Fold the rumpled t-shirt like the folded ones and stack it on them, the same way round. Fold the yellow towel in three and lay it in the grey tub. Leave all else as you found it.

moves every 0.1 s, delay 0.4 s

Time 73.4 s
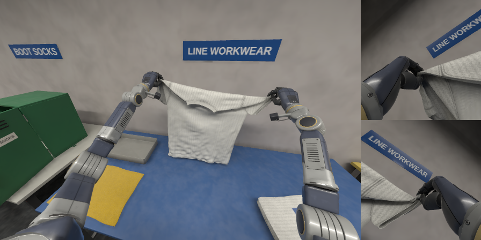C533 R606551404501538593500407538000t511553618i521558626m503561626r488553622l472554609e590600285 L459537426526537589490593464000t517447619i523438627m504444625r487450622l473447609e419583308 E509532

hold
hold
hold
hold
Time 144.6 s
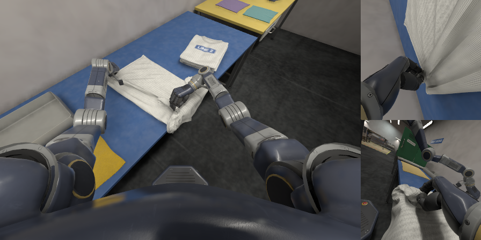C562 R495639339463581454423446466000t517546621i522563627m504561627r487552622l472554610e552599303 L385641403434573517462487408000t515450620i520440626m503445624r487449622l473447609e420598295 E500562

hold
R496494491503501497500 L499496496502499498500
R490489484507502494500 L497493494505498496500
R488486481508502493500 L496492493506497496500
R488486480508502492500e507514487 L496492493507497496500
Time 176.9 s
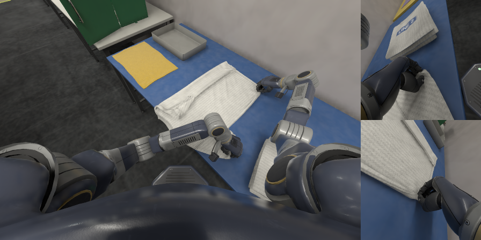C562 R628646377518597517438497579000t517551617i521561624m504559623r487560621l473562610e597599285 L557646280501600500406501533000t517451618i522438624m504440623r487438622l472436610e462620277 E500562

R497505500t502523486m500492497r500498500l500498500 L496504501i498525490m501508497l500502500
R497505500i497475489r500498500l500498500 L496504501i498526490
Rt502524485i497475489m500492497r500498500l500498500 Lt502475485m501508497r500501500l500502500
R498505499t502525485i497474489m501492497r500498500l500498500 Lm500508497r500502500
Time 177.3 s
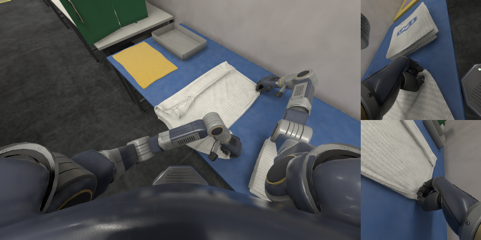C562 R627646378518597517438497579000t519551618i523561625m504555623r487556622l473558610e597599285 L556646280501600499406501533000t518451618i522437625m504442623r487443622l472441610e461621276 E500562

Rt503525484l500498500 L498503500i493524490l500502500
R498505499i496473488m501493497r500498500 Lt503474483i494526489m500509496r500502499l500502500
R498505498t502526483m500492496r500498500l500498500
Ri496472487 Lm501509496r500502500
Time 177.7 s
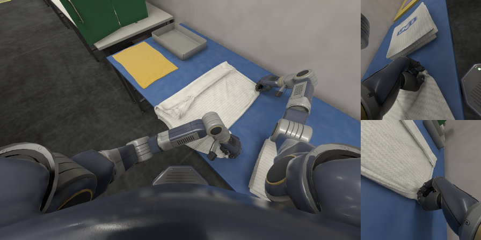C562 R627645378518597517438497579000t519552618i523561626m504552623r487554622l473556610e597599286 L556646280501600499406501533000t518450618i526439625m504444623r487445622l472443610e461621276 E500562

Li498528488
Ri496471487r500499500l500498500
Rt503525483m501494497 Ll500501500
Rr500499500 L499504499m502509496
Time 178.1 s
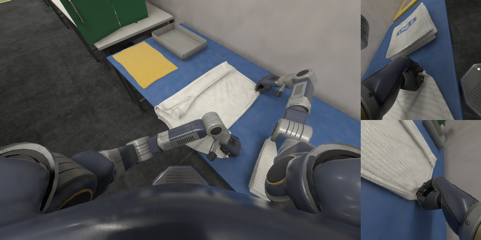C562 R626645378518597517438497579000t519553618i524561626m504550622r487552622l473554610e597599286 L555646280501600499406501533000t515449619i521438626m503445623r487447621l472445610e461621276 E500562

Ri497470486r500499500
Rm501495498 Lt503473483
Lm500510496
hold
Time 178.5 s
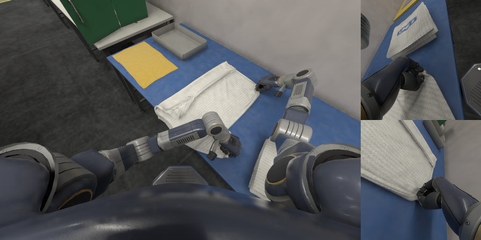C562 R626645378517597517438497579000t519555618i522561627m504548622r487551622l473552610e597599285 L556646280501600500405501533000t518450619i524439626m504445624r487448622l472446610e461621276 E500562

Rr500499500 Li495528487m500510495
Lt503473482i495529487m501510495r500501500l500501500
R499504498 L499503499
R500499497500500498500 L501498500
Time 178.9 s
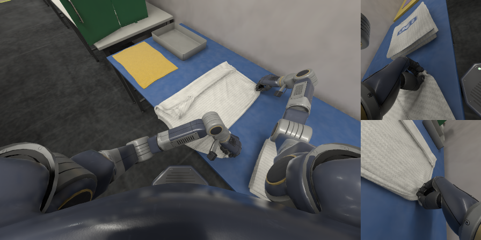C562 R626645378518597518438497579000t519555618i522561627m505548622r487549622l473552610e597599285 L556646280501600500405501533000t517449619i524438626m503446624r487448622l472446610e461621276 E500562

R501494497501500497500 L502493501
R501489498501501497500 L502489501
R501487498501501498500 L501489500
R499492498501500499500 L500493500
hold
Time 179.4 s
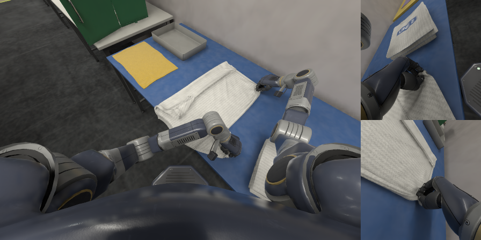C562 R627644377520596518439498579000t519556618i523561627m505548622r487549622l473552610e596600284 L556644280500600500406500533000t517449619i523438627m504446624r487448622l472447610e461620277 E500562

hold
hold
hold
hold
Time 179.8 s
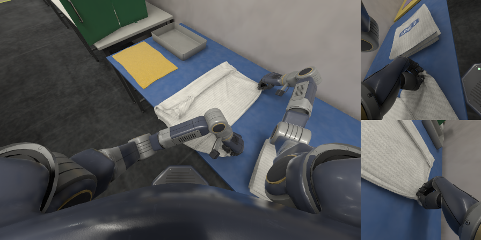C562 R627641377521596519439498579000t519556618i523561627m505548622r487549622l473552610e596601283 L556642281500600500406500533000t517449619i523438627m504446624r487449622l472447610e462619278 E500562

R502498500503502497500 L502499500
R505497501506504495500 L504498501
R506498501508505495500 L505498501501499500500
R506498501508505496500 L504497501
R502496501506504497500 L499492504499500498500
R497494503505504497500 L493486507498500497500
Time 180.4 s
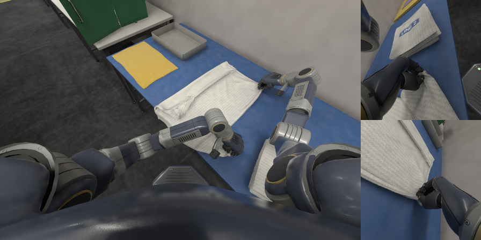C562 R628641378525594523441496581000t519556618i523561627m505548622r487549622l473552610e596603281 L557641281500600500406500533000t517449619i523438627m504446624r487449622l472447610e463618279 E500562

R494494503505504497500m500495497 L490484509497500496500
R494494503505504498500 L490483509497500496500
R494494503504504498500 L491484508498500496500
R495494503504504498500 L491483508498500496500
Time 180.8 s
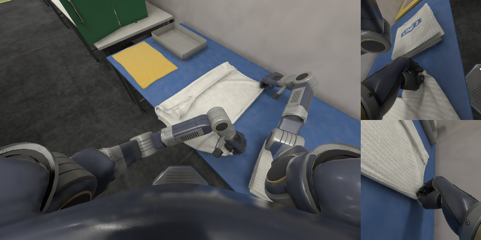C562 R630640379531590529446491584000t519556618i523561627m505548622r487549622l473552610e593608278 L558639283502600499405502532000t517449619i523438627m504446624r487449622l472447610e463618280 E500562

R495494503505504498500l500499500 L490484509497500496500
R495494503505503498500 L490484509497500496500
R494495505503503498500 L488487512497499496500
R493496506501502498500 L485490514497500496500
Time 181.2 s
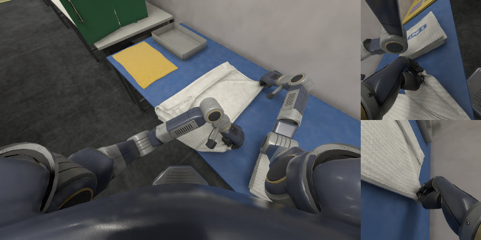C562 R628637381536587533451487586000t519556617i523561627m504547622r487549622l473552610e590611276 L554632287508600495406509532000t517449619i523438627m504446624r487449622l472447610e461618281 E500562

R492497506500501498500 L483491516497500496500
R494496505500502497500 L483491516497500496500
R494496505500502497500 L484492516497500496500
R493497505501502498500 L484492516497500496500
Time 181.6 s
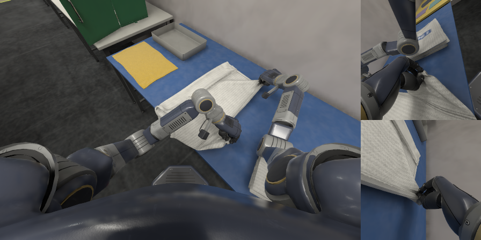C562 R626635383540584536455484588000t518556617i523561627m504547622r487549622l473551610e588613276 L550625292514599491406517531000t517449619i523438627m504446624r487449622l472447610e458618281 E500562

R493496506501502498500 L484491516497499496500
R493497506500502498500 L484492516497499496500t504473482
R493497505500502498500 L484492516497500496500
R494497505500502498500 L483491517497500496500
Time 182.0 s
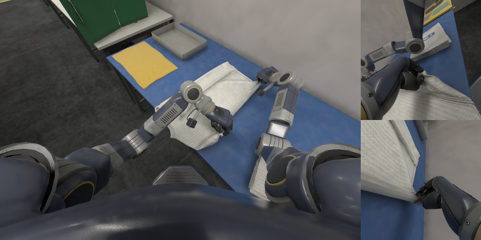C562 R624634386544583535457486589000t518556617i523561627m504547622r487549622l473551610e586613277 L543622299521597486408524530000t517449619i523438627m504446624r487449622l472447610e454618281 E500562

R493496506500501498500 L483491516497500496500
R493496506500501497500 L484493516497500495500
R494498505500501497500 L483498517497499495500
R493500506499500497500 L482503517497499496500
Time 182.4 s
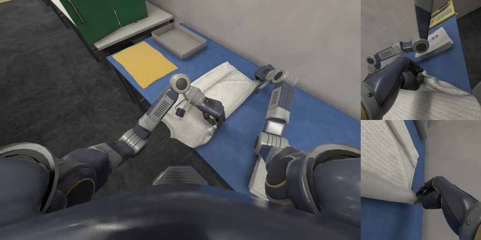C562 R621633389547581534459486590000t518556617i523561627m504547622r487549622l473551610e585612279 L536618307527594482409532528000t517449619i523438627m504446624r487449622l472447610e452618282 E500562

R493501506498500497500 L482505517497500496500
R493501506498500497500 L483505518497500495500
R493502506498500497500 L482506518496499495500
R493501506498500496500 L482506517496499495500
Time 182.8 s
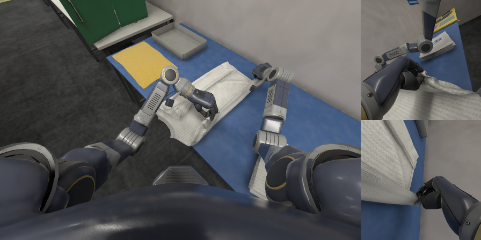C562 R619633392551579533460489591000t518556617i523561627m504547622r487549622l473551610e584611281 L528616315535591477412540525000t517449619i523438627m504446624r487449622l472447610e449617283 E500562

R493501506498500496500 L482505518497499495500
R492501506498500497500 L482505517497500495500
R493501506498500497500 L482506517497499496500
R493501506498500497500 L483507517497499496500
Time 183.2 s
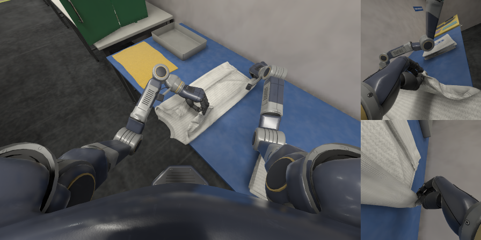C562 R616634395555578530459494591000t518556617i523561627m504547622r487549622l473551610e583610283 L521619323542586472415548522000t517449619i523438627m504446624r487448622l472447610e447617283 E500562

R495502505498499497500 L485509515497500496500
R496504503497499497500 L488514512497500497500
R495505503496499497500 L489515511498499497500r500501500
R496504503497499497500 L489515511498499497500
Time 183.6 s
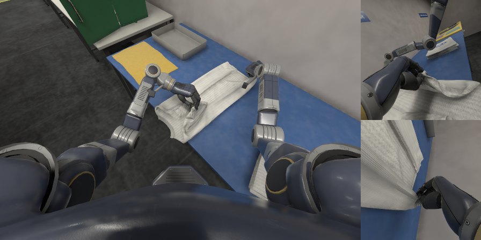C562 R614635398559576528459499591000t518556617i523561627m504547622r487549622l473551610e582608287 L515621330548582469418554519000t517449619i523438627m504445624r487448622l472447610e445615286 E500562

R496504503497499497500 L489516511498500497500
R495505503496499497500 L489516510498500497500
R496505503496499497500 L489515510498500498500
R497504502497500497500 L490514510498499498500
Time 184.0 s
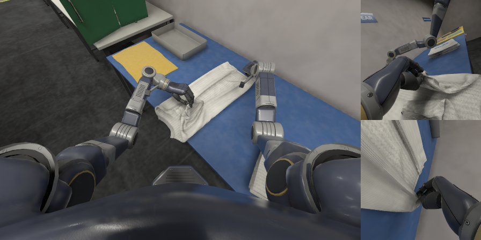C562 R612637400562575524458506590000t518556617i523561627m504547621r487549622l473551610e582606289 L509628337553578466422560515000t517449619i523438627m504445624r487449622l472447610e445613289 E500562

R497502501 L494508506
L498502501
L499499499500500500500
hold
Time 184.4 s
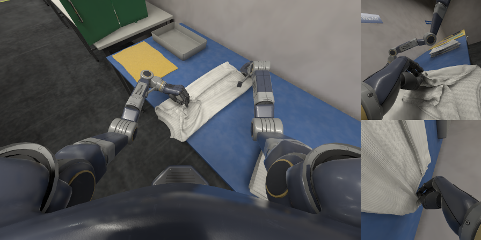C562 R611640402565573521457513589000t518556617i523561627m504547621r487549622l473551610e581604292 L504635342556574463424564513000t517448619i523438627m504445624r487449622l472447610e444609293 E500562

hold
hold
hold
R499499499t502520487i496473488m500497498r500501500l499501500 L499500499t503476486i496529488r501500499
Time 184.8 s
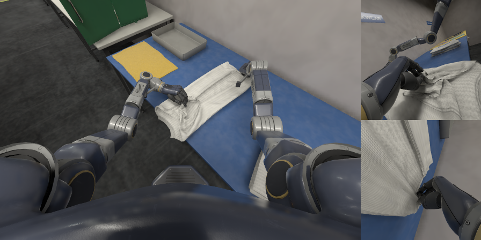C562 R610640402565573521457513590000t518556617i523561627m504547621r487549622l473551610e581603292 L504636343557574463424564512000t517448619i523438627m504445624r487449622l472447610e444608294 E500562

Rt499505497i497482493m500503501r500505500l499505500 L498500500t501492496i497518493m501503498r500496500l500496500
R499500499t497485505i498494497m500511503r500508500l499512501 L498500500t498511504i497507497m500497500r500492500l500493500
Rt496479507i498497499m500512504r500509500l500506500 L498500500t498517505i497503498m500495500r500492500
Rt497471507i498503498m500518504r500509500l499509500 L498501500t498524506i498499499m500491501r500491500l500492500
Rt496476505i499503499m500513503r500505500l500504499 L498501500t498519503i499499499r500495500
R500500499t499486501i500508500m500510501r500508500l501507499 L498500500i500494500m500493501r500493500l500492500
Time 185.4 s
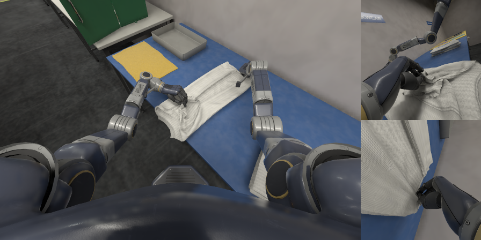C562 R610640402565573521457513590000t518555618i522561627m504548621r487553621l472556610e581603292 L504636343557574463424564512000t517450619i522437627m504445625r487445622l472443609e444608294 E500562

Rt500498500i500504501m500502500r500505500 L498500500t500502500i501497500m500498500r500497500l501496500
R499499499t500498500i500507501m500504500r500508500l500508500 L497500501t500502500i501493501m500495500r500494500l501493500
Rt500499500i500504500m500502500r500504500l500505500 L497500501t500501499i500496500m500497499l500496500
R495497501t500496500i500505500m500504500r500505500l500506500 L494498504t500503500i500495500m500495500r500495500l500495500
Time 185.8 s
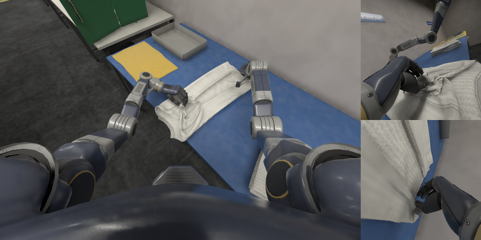C562 R610640402565573521457513590021t515528625i521562625m504565626r487561621l472563610e581603292 L503637344557574463424564512020t515473625i520438625m504436625r487437622l472436610e444607295 E500562

R491495504t500498500i500502500m500501500r500502500l500502500 L491497508t500502500i500498500m500498500l500498500
R490494506t500496500i500503500m500503500r500504500l500504500 L489496510t500504500i500496500m500496500r500496500l500496500
R490494506 L489496509
R491494506t500496500i500504500m500504500r500504500l500504500 L490496509t500504500i500496500m500496500r500497500l500496500
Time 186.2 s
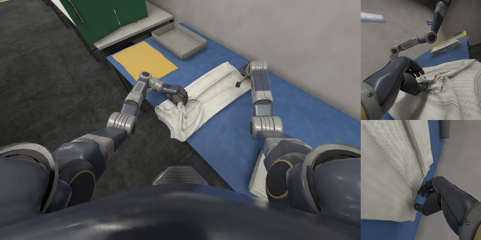C562 R610641402565573521457513590029t515525625i521569626m504569626r487569621l473571609e580603293 L502637345557574463424564512029t515475624i521432625m504431625r487431622l472429610e444605297 E500562

R491493505t500498500r500502500l500502500 L490495508t500503500i500497500r500497500l500497500
R490489500502501503500t500497500i500503500m500503500r500503500l500503500 L491490505500499505500t500503500i500497500m500497500
R490486495503503506500t500501500i500499500m500499500r500499500l500499500 L493485501500497509500t501500500i500499500m501500500r500499500l500500499
R490483492504504507500t500497500i500502500m500503500r500502500l500502500 L493483498500496511500t501502500i500498500m500498500r500498500l500498500
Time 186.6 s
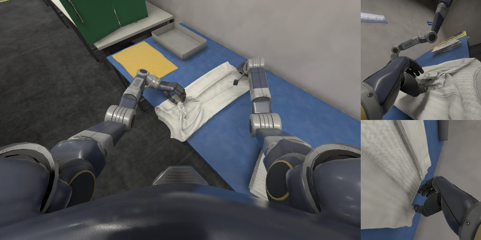C562 R606638405565573520457513590037t515521625i521572626m504572626r487574622l473576609e579601296 L497635350557573463425565512037t515479624i521427625m504427625r487427622l472425610e444598303 E500562

R489481492505504507500t501500500i500499500m500500499r500499500l500499500 L493481498500495512500t500501500i500499500m500499500r500499500l500499500e487509491
R489481492505504508500t500496500i500504500m500504500r500504500l500504500 L493481499500494513500t500503500i500497500m500497500r500497500l500497500
R489481493505504508500t501500500i500500499m500499500r501500500l499500500 L493481500500495513500t500501500i500499500m500499500r500499500l500499500
R488482493505505508500t500496500i500504500m500504500r500504500l500504500 L493481500500495512500t500503500i500497500m500497500r500497500l500497500
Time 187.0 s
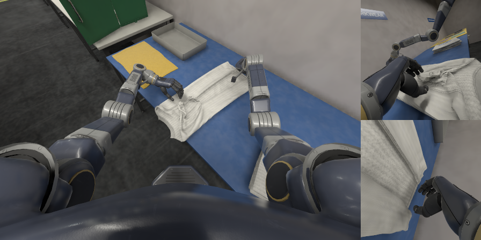C562 R601633405561576521460506591040t515519625i521574626m504574626r487575622l473577609e578603294 L493630352549579465417555509042t515481624i521425625m504425625r487424622l472423609e441600301 E500562

R488482492505505508500r500503500 L492481500500495512500
R487483490504503507500l500503500 L492484499501493510500
R486487487501502506500 L492487499502488507500
R485489485499501505500 L492491498502486504500
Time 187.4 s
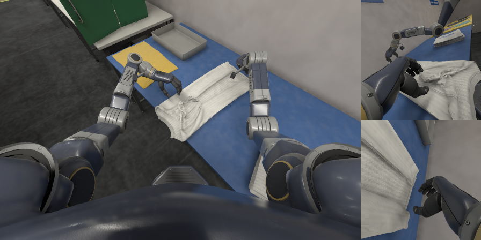C562 R596625402552582524466494594044t515517625i521576625m504576626r488577622l472579609e577606292 L490622353536588468407538502046t515483624i521422625m504422625r487422622l472420609e436601299 E500562

R484490485498501505500 L491492498502486503500
R485490485498501505500 L492492498502485504500
R485490485498501505500 L492491498502485504500
R485490485499501505500 L492491498503486504500
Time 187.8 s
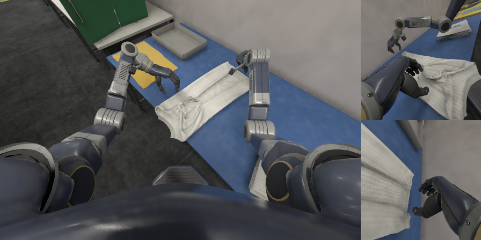C562 R591620398546585525470489595050t515514625i521579626m504580625r487580621l473582609e575609290 L486617353529592474404527489050t515485624i521421625m504421625r487420622l472419609e433604295 E500562

R485490485499501505500e500501498 L492492499503486504500
R485490485498500504500 L492492499502485504500
R485490485498501504500 L493492498502485504500
R485491485499501505500 L493492498503486504500
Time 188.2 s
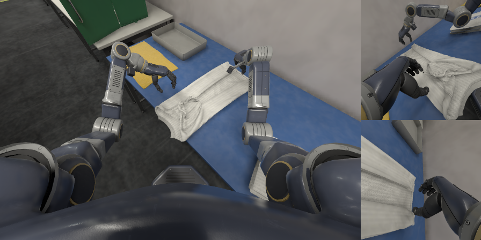C562 R584615391540589522472489595050t515514625i521579626m504580625r487580621l473582609e574610288 L483614353528595484408522468050t515485624i521421625m504421625r487420622l472419609e430609290 E500562

R485491485499501505500 L493491498503486504500
R485490485498501505500 L493491498502486504500e495503495
R485490485498501505500 L492492498502486504500
R485490486498501505500 L492492499503485504500
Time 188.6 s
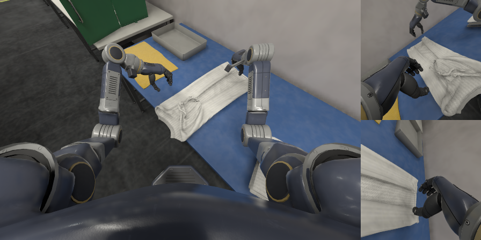C562 R577612385534592520474489596050t515514625i521579626m504580625r487580621l472582609e573611287 L479611353525597494416518449050t515485624i521421625m504421625r487420622l472419609e430612285 E500562

R485490486499500505500 L493491499503485504500
R485490485499500505500 L493491498502486504500
R486490484498501505500 L493492498502486505500
R486490485498501505500 L493492499502485505500
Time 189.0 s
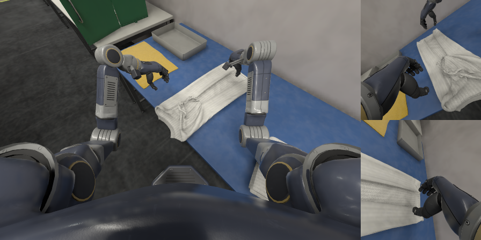C562 R570608378527595517477489597050t515514625i521579626m504580625r487580621l473582609e572612288 L476607353519598502429516432050t515485624i521421625m504421625r487420622l472419609e428614283 E500562

R485490485499501505500 L494492499502485504500
R489493489499501504500 L496494499502490503500
R496497495 L498497499
hold
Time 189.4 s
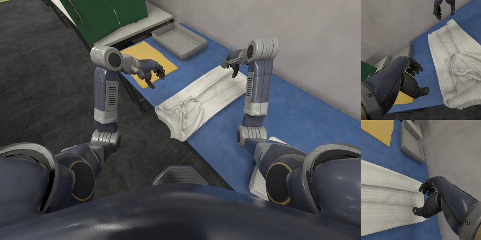C562 R562603371518597515479489597050t515514625i521579626m504580625r487580621l472582609e570612288 L472603353510599510448514416050t515485624i521421625m504421625r487420622l472419609e429614283 E500562

R500500499 L500499499500500500500
hold
hold
R500499499
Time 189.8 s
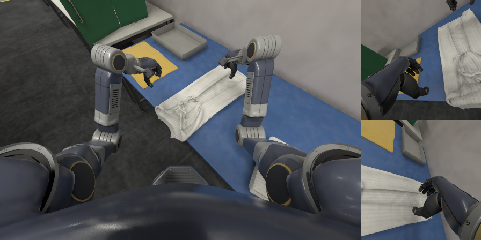C562 R559601368515598514480489597050t515514625i521579626m504580625r487580621l472582609e569612288 L471601354507599513455514412050t515485624i521421625m504421625r487420622l472419609e429614283 E500562

hold
L500500498
hold
R501499499 L500500499
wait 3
B502503494
